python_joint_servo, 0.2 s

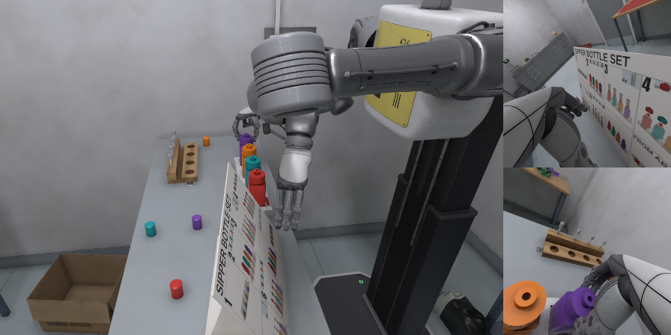R joints -10 42 -16 135 4 -89 63, 435 -398 147, 0 1 -100, 86 -51 0, 43, tips 14 21 134, 27 79 135, 7 80 135, -11 47 60. L joints 89 34 -103 120 -105 99 -5, 414 139 209, 0 0 -100, -35 -94 0, 104, tips 9 10 133, 25 -112 135, 6 -113 135, -11 -113 131. Torso joints 856. Base. Camera 594 745 696, -13 -85 -51, -99 15 1
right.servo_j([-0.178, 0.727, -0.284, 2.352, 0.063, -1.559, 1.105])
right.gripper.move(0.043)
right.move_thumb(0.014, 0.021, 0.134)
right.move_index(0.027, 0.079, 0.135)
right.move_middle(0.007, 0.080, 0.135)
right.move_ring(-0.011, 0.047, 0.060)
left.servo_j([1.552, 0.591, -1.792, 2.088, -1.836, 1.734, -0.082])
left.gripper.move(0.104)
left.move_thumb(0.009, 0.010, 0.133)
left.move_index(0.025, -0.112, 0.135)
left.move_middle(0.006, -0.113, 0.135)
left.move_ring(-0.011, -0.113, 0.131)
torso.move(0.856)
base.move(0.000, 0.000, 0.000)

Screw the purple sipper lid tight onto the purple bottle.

right.servo_j([-0.173, 0.717, -0.289, 2.352, 0.049, -1.582, 1.120])
right.gripper.move(0.028)
right.move_thumb(0.016, 0.052, 0.125)
right.move_index(0.024, 0.062, 0.131)
right.move_middle(0.006, 0.064, 0.130)
right.move_ring(-0.011, 0.046, 0.061)
base.move(0.000, 0.000, -0.001)
